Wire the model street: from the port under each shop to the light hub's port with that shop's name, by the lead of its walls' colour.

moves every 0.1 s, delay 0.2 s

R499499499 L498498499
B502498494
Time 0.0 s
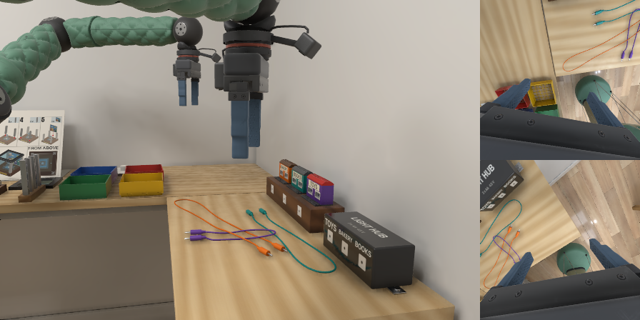C510 R501520385500600500483500401110e439480275 L459508544500600500483500401110e338449584

B508492479
B514485463
R501500494 B517481456
L501498495 B515483461
R497497501 B510489474
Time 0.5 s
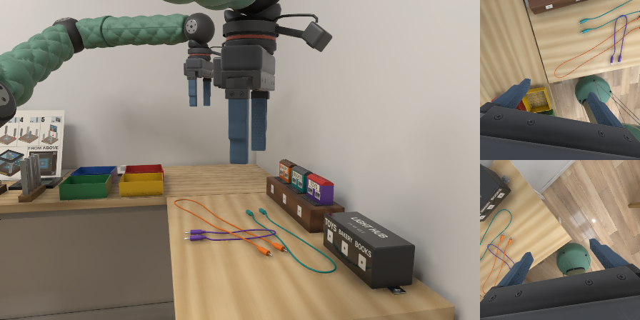C510 R502521362500600500474500403110e430481258 L475508524500600500474500403110e359449576

hold
hold
hold
hold
hold
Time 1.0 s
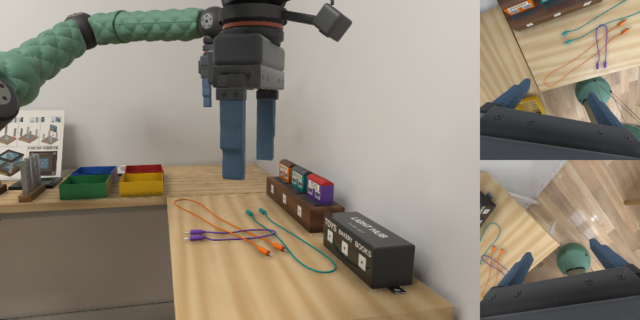C510 R501519352500600499470499405110e426480251 L481508516500600499470499405110e367449570

hold
hold
hold
hold
hold
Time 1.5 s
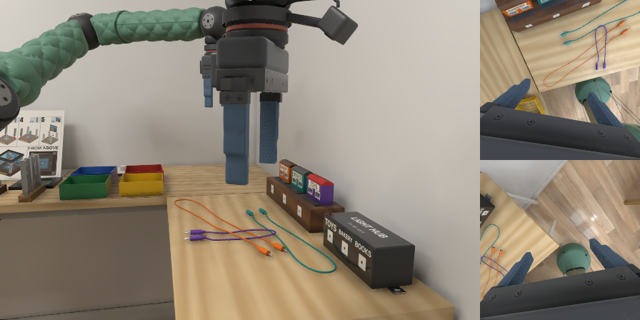C510 R502520350500600500469500405110e426480251 L482508514500600500470500405110e368449570

L500500498500497500500
L502504497500493500490
L506511497500484500500
L510518497500474499478
L513525496500465499500
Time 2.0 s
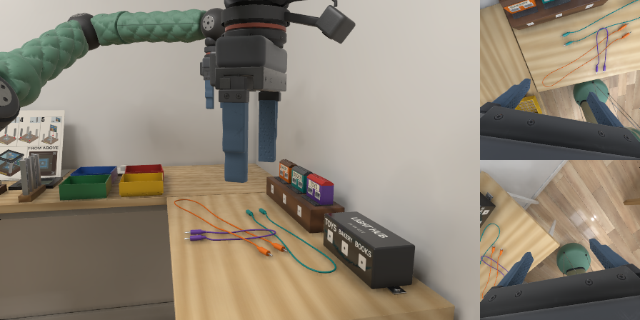C510 R502520351500600500469500405110e426480251 L483510514500600500481500402100e369448570

L515529496500460499489
L517531495500457499500
L517531495501457499488e532493491
L517531495501457499500e534493490
L517531495500456499488e535496490
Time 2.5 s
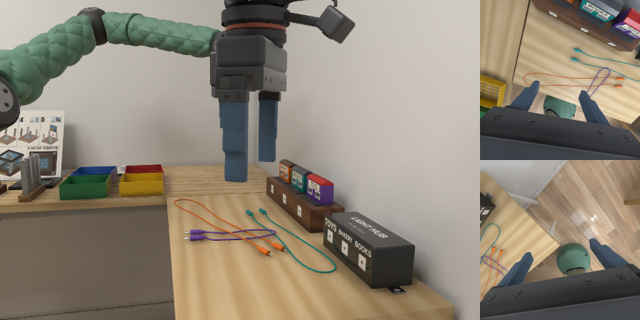C510 R502520351500600500470500405110e426480251 L493528511501600501558500418065e380443566

L517531495500457499500
L516531496501457499488
L517531495501457499500
L516531495501458499490e540500485
L517532495501459499500e541501484
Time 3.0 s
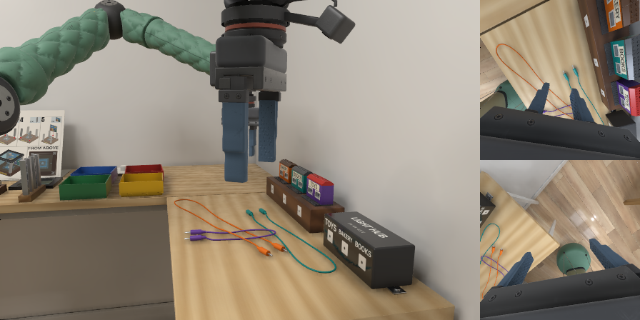C510 R502520351500600500470500405110e426480251 L502544509500600503597501476041e396440560

L516531495501463499497e541504485
L515532495500473499500e538511489
L514532496500482499500
L511529497
L508523497500498499500
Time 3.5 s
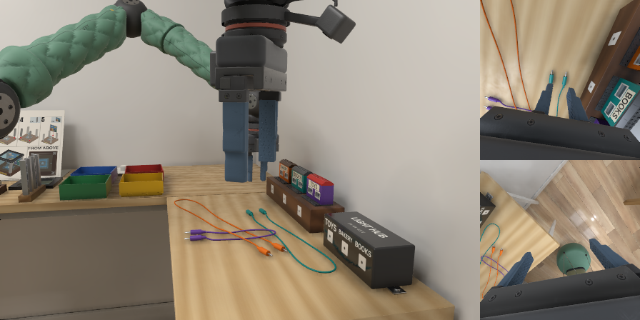C510 R502520351500600500470500405110e426480251 L512564507499600504594500534028e413442553

L504513498
L501506498500500500500
hold
hold
L499498500
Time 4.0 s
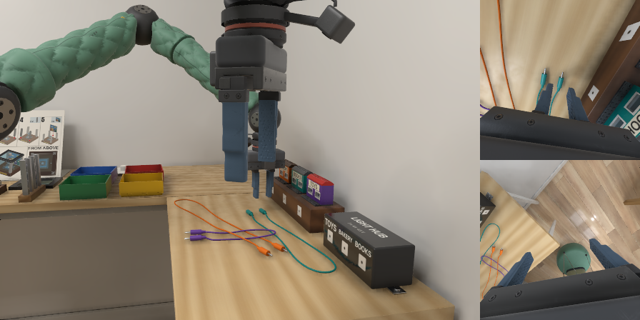C510 R502520351500600500470500405110e425480251 L514570506499600503594500535028e419446553

hold
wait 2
L498497499
L497496499
L497496499
hold
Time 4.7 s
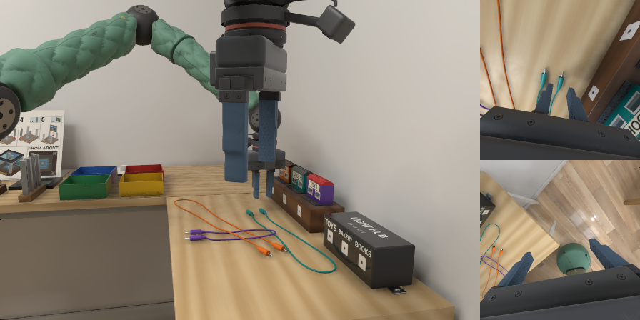C510 R502520351500600500470500405110e425480251 L514570506499600503594500535028e419446553

hold
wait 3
L499503499
L500511499
L500521499
L501526499500499499500
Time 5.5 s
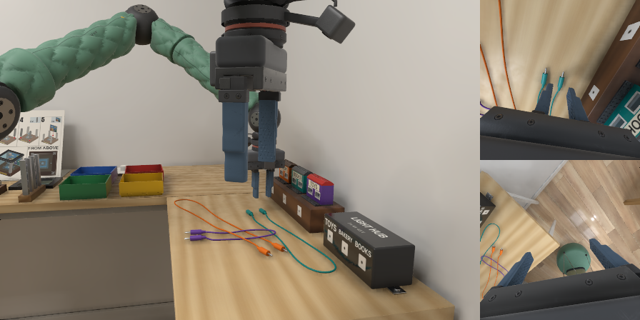C510 R502520351500600500470500405110e426480251 L514572506499600503594500535028e420447553

L500521499
L499511500
Le510504496
L498498499
hold
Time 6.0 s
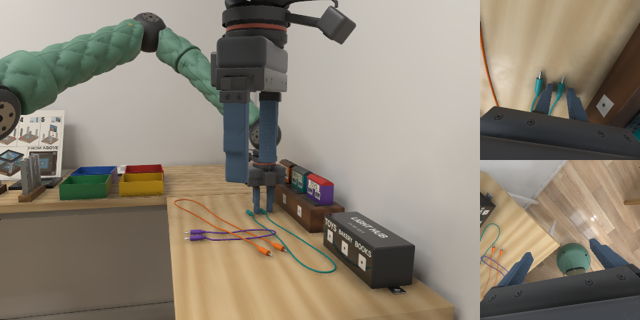C510 R502520351500600500470500405110e425480251 L514582506499600503594500535028e424451553

L499499500500500500472
hold
hold
hold
hold
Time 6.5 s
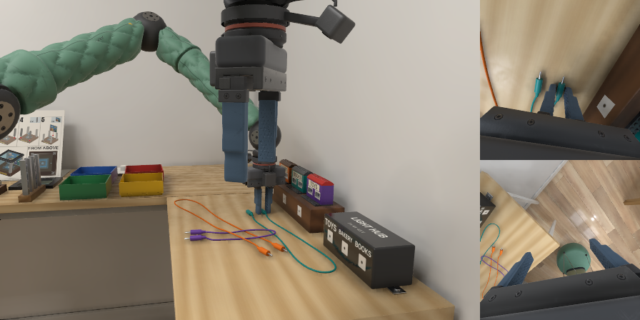C510 R502520351500600500470500405110e426480251 L515582506499600503594500535011e424451552

hold
L498494499
L498490499500501500500
L499481496500502500500
L501475490500505500500
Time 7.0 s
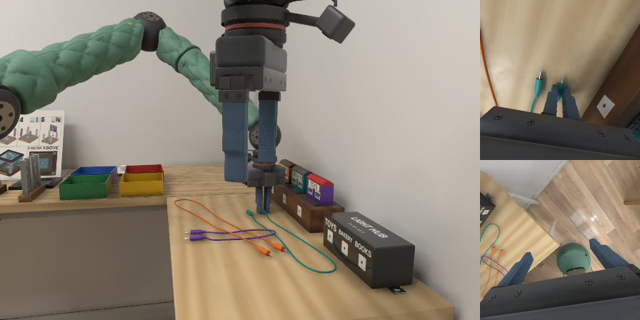C510 R502520351500600500470500405110e425480251 L514581506499600503594499535011e423450553

L504475475500512500500
L506481459500519500500
L509490445500526500500e535498474
L511495437500530500500
L512497433499533500500
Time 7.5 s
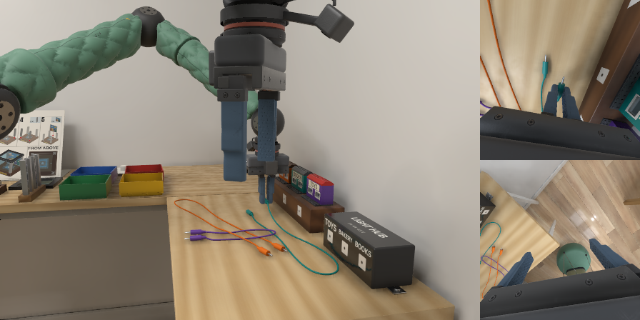C510 R502520351500600500469500405110e425480251 L517571493500600504599500515011e428446547

L511497434499533500500
L511496433499533500500
L511496431499533500500
L512497431499533500500
L512497432499533500500
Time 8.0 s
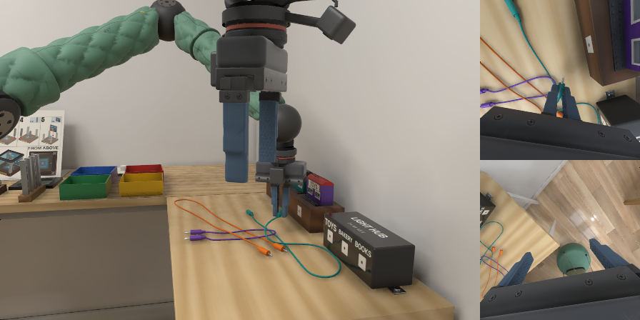C510 R502520351500600500470500405110e426480251 L523570458501600503590501456011e448445528

L511497433499532500500
L511497434499532500500
L512497434499532500500
L514499441499529500500
L518504457499522500500
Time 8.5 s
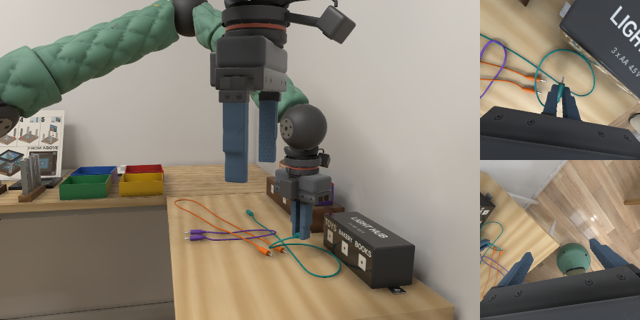C510 R502520351500600500470500405110e426480251 L530570422501600502549501413011e465446505

L522508473500515499500
L522509490500507499500
L519508499
L512504503
L505500502
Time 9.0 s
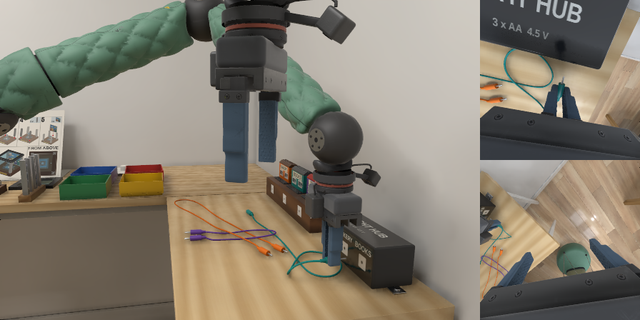C510 R502520351500600500470500405110e426480251 L541574406502600501521501402011e474453493

L501498500
L499498500500501500500
hold
hold
hold
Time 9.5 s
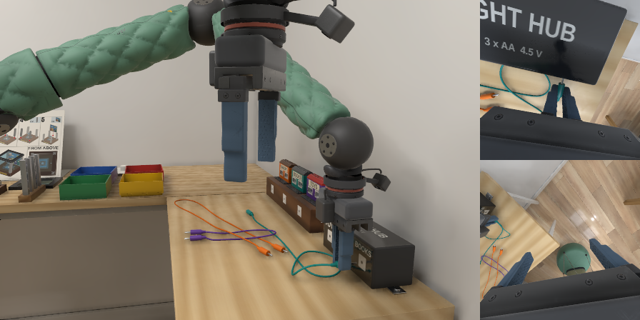C510 R502520351500600500469500405110e426480251 L543575407502600501520500402011e474453492

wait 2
L499497498
L500497497
L502498498
L504498500
L504498501
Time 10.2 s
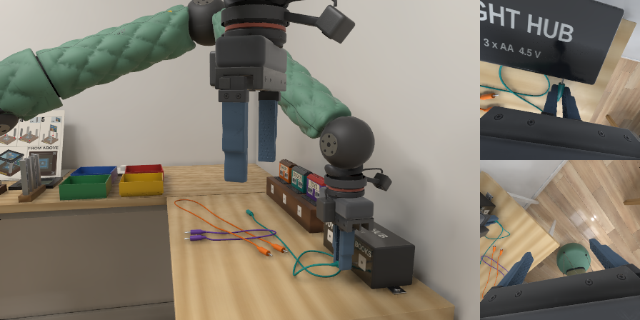C510 R502520351500600500470500405110e426480251 L544574406502600501521500402011e475454492

L504498501
L505498501
L505498500
L503499501500499499500
hold
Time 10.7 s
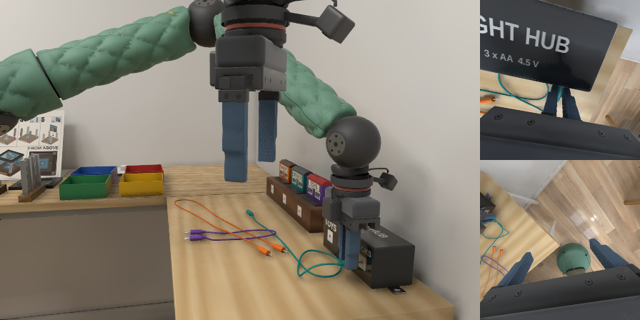C510 R502520351500600500470500405110e426480251 L547574407501600501521500402011e475455491

hold
L503498501
L507498501
L509498502
L509498502
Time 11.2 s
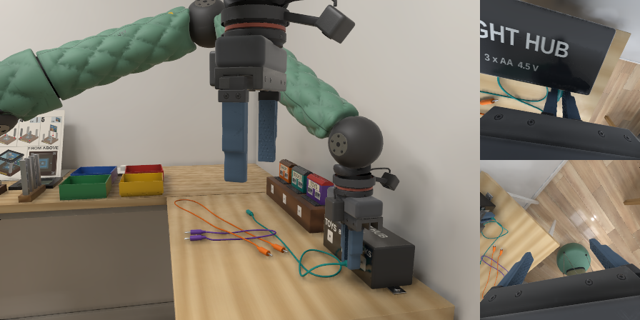C510 R502520351500600500470500405110e426480251 L548574407501600500521500402011e475455491

L508498502
L506498501
hold
hold
L502498500
L498498500
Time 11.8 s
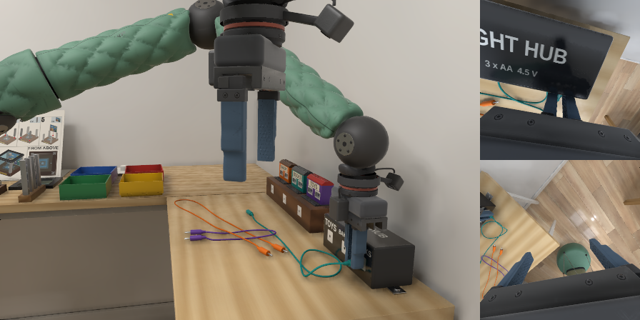C510 R502520351500600500470500405110e426480251 L549574407500600500521500402011e476456491

L497498499
hold
hold
hold
hold
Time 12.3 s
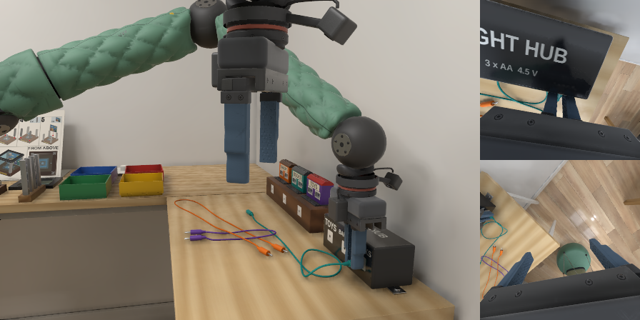C510 R502520351500600500470500405110e426480251 L549574407502600500521500402011e475455491

L497497499500500500518
hold
hold
L498498500
L499499500
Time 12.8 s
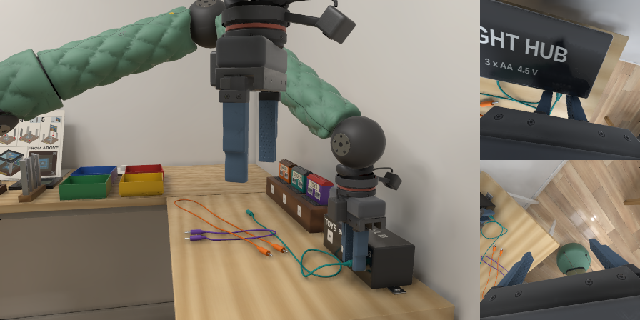C510 R502520351500600500470500405110e426480251 L548574407503600500521500402029e475455491

hold
hold
hold
hold
L498495499
L497492500
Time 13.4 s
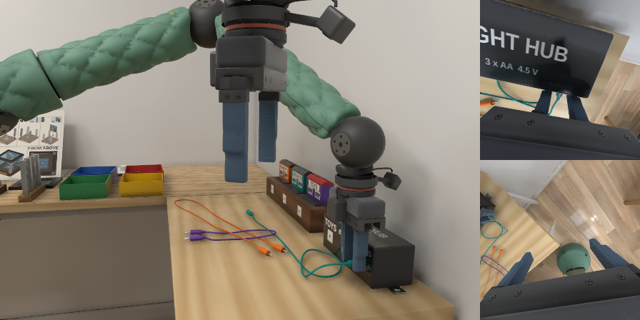C510 R502520351500600500470500405110e426480251 L549574407502600500521500402029e475455491

L494486504500498500500
L490482511500494500500
L484482525500486500500
L478487540500478500500
L475492552500472500500
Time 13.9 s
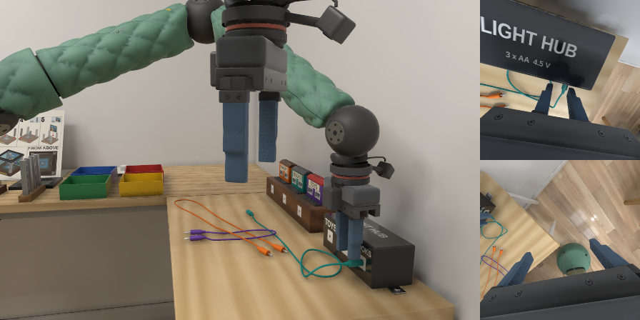C510 R502520351500600500470500405110e426480251 L544568415502600501535500406029e471450497

L474496557501470500500
L473498561501467500500
L473498561501467500500
L473498560501468500500
L472498561501467500500
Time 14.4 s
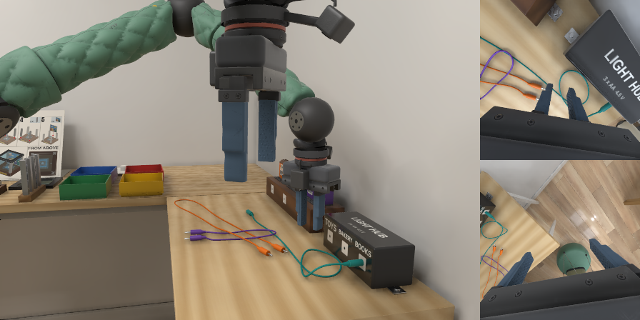C510 R502520351500600500469500405110e426480251 L530567445502600502580500440029e455444519

L473498562501467500500
L473498560501468501500
L473498560501468501500
L473498561501468500500
L474499560501469500500e466503527
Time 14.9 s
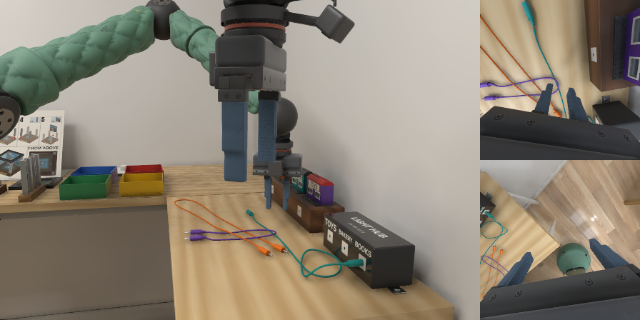C510 R502520351500600500470500405110e426480251 L518567474500600503599500490029e434444542

L475500555501473500500e470501521
L480503546501480500500e478501514
L485505534501487500500e487503509
L491505521
L495502510
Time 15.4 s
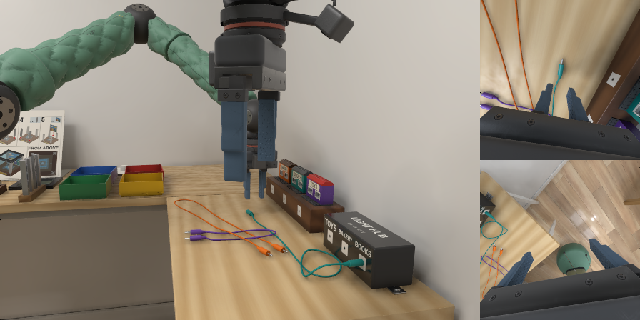C510 R502520351500600500469500405110e425480251 L507569500499600502595500532029e415445554

L498500503501500500500
L498498501
hold
hold
L499503499
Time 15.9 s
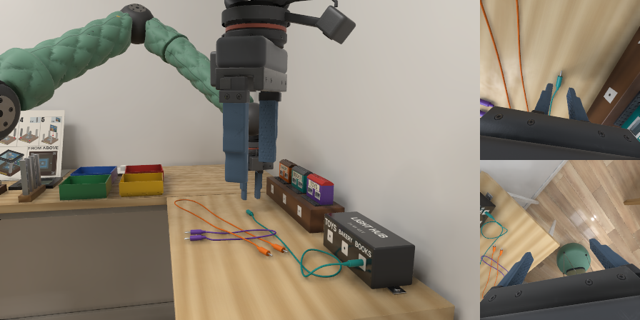C510 R502520351500600500470500405110e426480251 L505570503499600503594500533029e414445555

L498510499500499500500
L498520499
L498526500500499500500
L498520500
L498509499
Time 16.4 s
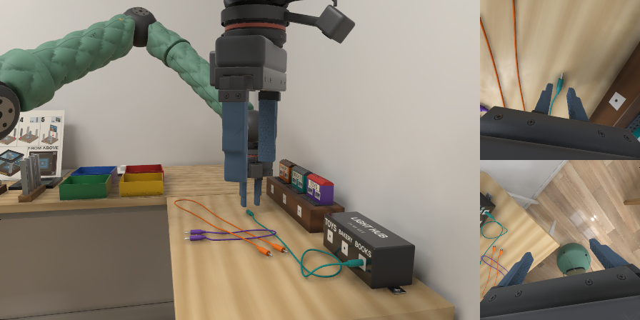C510 R502520351500600500470500405110e426480251 L505579503499600503594500534029e418449555

L498502499
hold
hold
L499498500500500500471
hold
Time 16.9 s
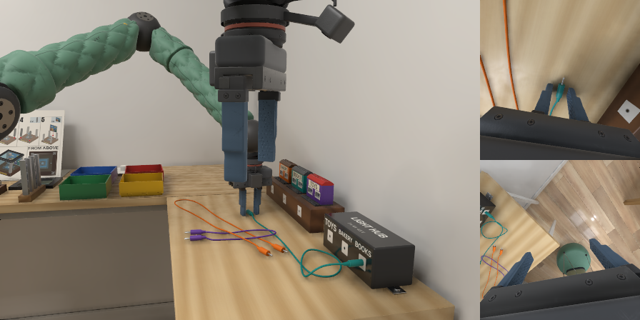C510 R502520351500600500470500405110e425480251 L505582503499600503594500534029e419450555

hold
hold
hold
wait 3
L499494499
L499490499
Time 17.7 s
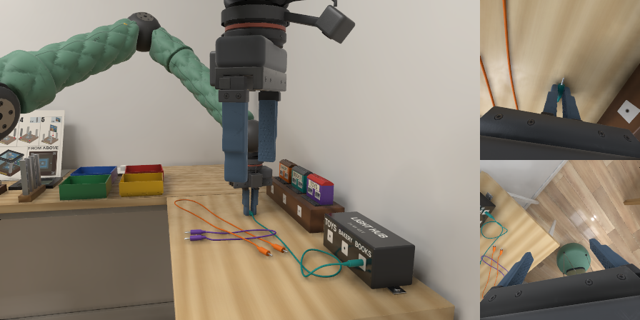C510 R502520351500600500470500405110e426480251 L505582503499600503594500535011e419450555

L499481500500502500500
L499475501500506500500e498494498
L501474502500517500500
L502481503500527500500
L504489505500537500500
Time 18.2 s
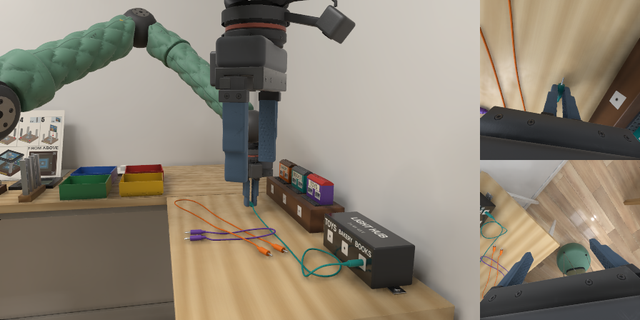C510 R502520351500600500470500405110e425480251 L506572503499600503598500518011e415447556

L505494507500542500500e500521510
L504496507500546500500e500522510
L504495506500546500500e500522510
L504496505500546500500e501524510
L505496506500546500500e502524509
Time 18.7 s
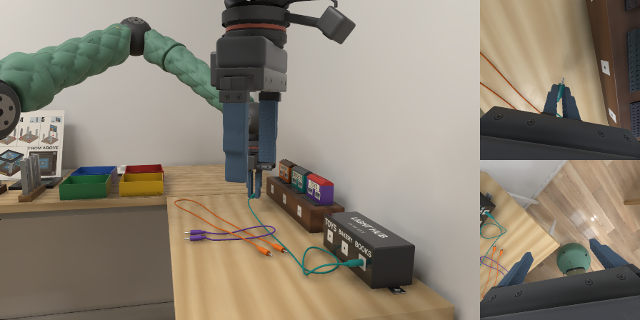C510 R502520351500600500470500405110e426480251 L509570506501600503587500451011e410455562

L506497506500544501500e504524508
L508498506500541501500e506524507
L512504506500532500500e512525504
L517508507500520500500
L519509505500510500500
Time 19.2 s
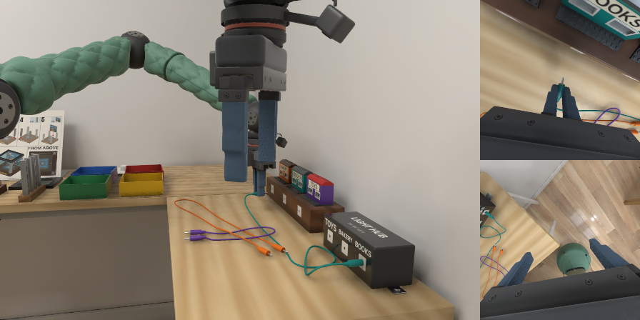C510 R502520351500600500470500405110e426480251 L514570510502600501530500405011e410465566

L517507504
L511503502500501499500
L504500501
hold
hold
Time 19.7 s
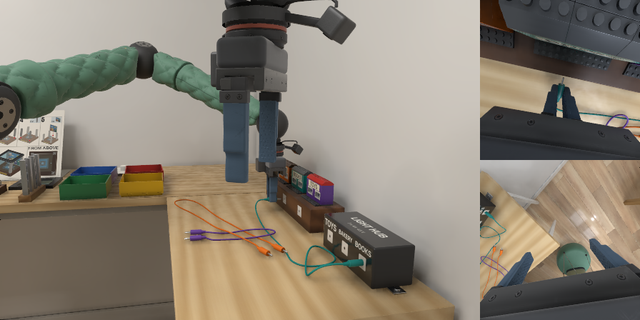C510 R502520351500600500470500405110e425480251 L522574512502600500521500402011e415471566

hold
hold
L501498501
L503498501
L503498501
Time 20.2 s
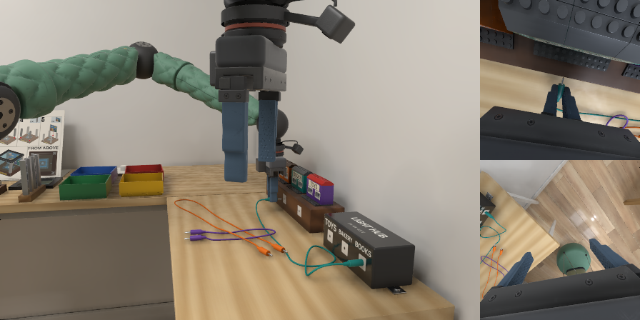C510 R502520351500600500470500405110e425480251 L522574512502600501521500402011e416471565

L503497501
L503498501
L504498501
hold
hold
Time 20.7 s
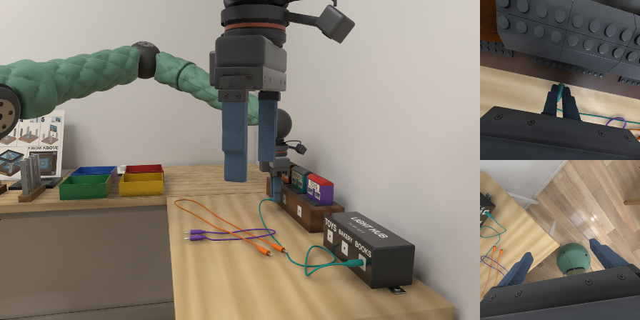C510 R502520351500600500470500405110e425480251 L524574512502600500521500402011e418471564

hold
hold
L503498501
L506498502
L508498502
L510498502
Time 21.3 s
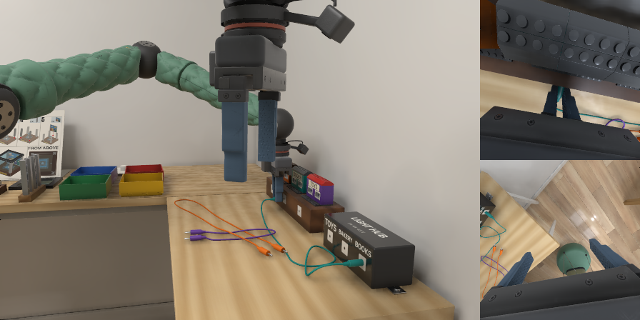C510 R502520351500600500470500405110e426480251 L526574512501600500521500402011e419470563

hold
L506498502
hold
hold
L501498501
L498498500
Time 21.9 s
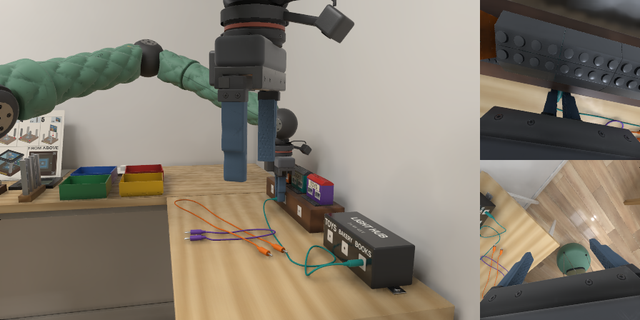C510 R502520351500600500470500405110e426480251 L527574512500600500521500402011e421470562

hold
hold
L498498499500501499500
hold
L498498499500500499518
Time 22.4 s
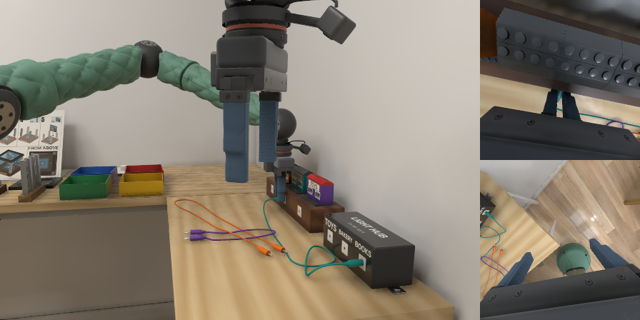C510 R502520351500600500470500405110e426480251 L527574512502600501521500402011e420470563

L498497499500500500500
hold
hold
hold
L498498501
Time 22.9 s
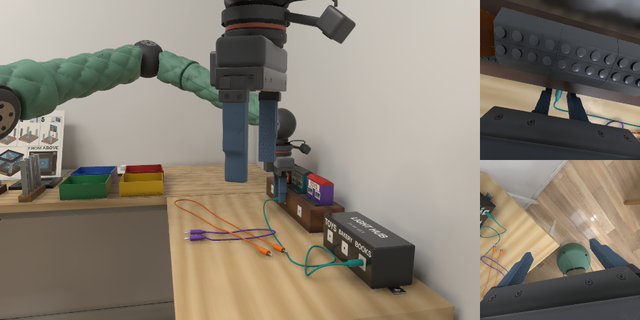C510 R502520351500600500469500405110e425480250 L527574512502600501521500402029e420470563

hold
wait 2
L497495500
L496492499
L494486495500502500500
L493482488500506500500
